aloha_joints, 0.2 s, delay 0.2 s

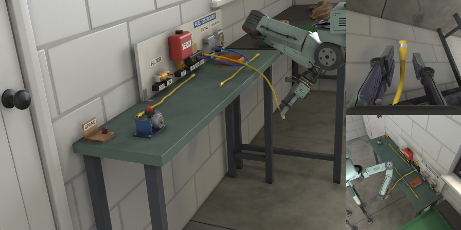R joints 14 108 126 137 -81 -94 9, 464 -183 625, 53 41 -74, -44 88 17, 32. Torso joints 523. Base. Camera -22 1708 1361, 46 -82 -35, -88 -46 -9
[0.249, 1.889, 2.202, 2.385, -1.409, -1.645, 0.159, 0.27, 0.523, 0.000, 0.000, 0.000]

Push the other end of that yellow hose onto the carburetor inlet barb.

[0.233, 1.880, 2.215, 2.377, -1.392, -1.632, 0.168, 0.27, 0.523, 0.000, 0.000, 0.000]
